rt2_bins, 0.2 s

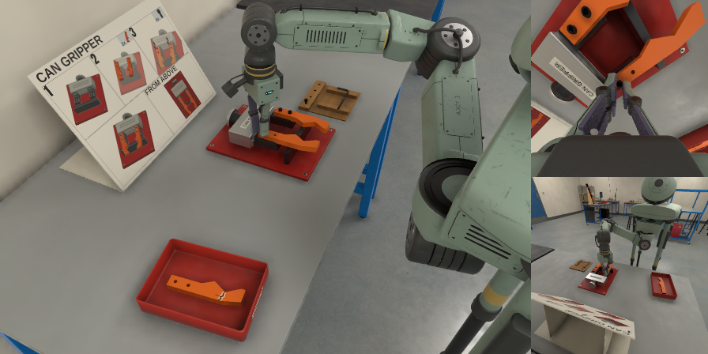R 688 -102 81, 0 0 -100, -90 44 0, 8. Base. Camera 185 507 712, 45 -55 -71, -79 -62 -2

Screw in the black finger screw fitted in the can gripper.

0 127 128 128 128 128 151 242 128 128 128
